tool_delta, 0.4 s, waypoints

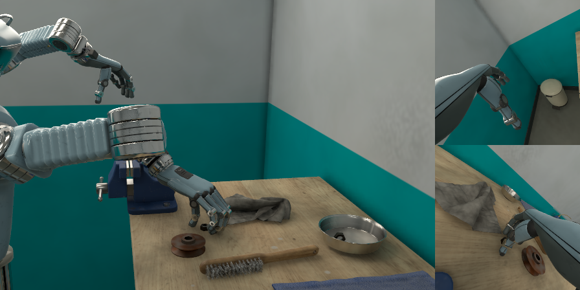R -19 484 1012, 0 100 0, 94 0 -35, 42, tips 16 60 127, 24 118 127, 7 118 128, -11 119 123, -28 121 106. L -310 248 1395, 0 100 0, -54 0 -84, 108, tips 16 -23 126, 25 -155 127, 6 -155 127, -11 -156 122, -28 -156 103. Camera 500, 1 27 96, 100 -3 0

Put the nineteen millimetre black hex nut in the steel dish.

R500500501500500500488t500507499i500494500m500493500r500493500l500493500 L500500500
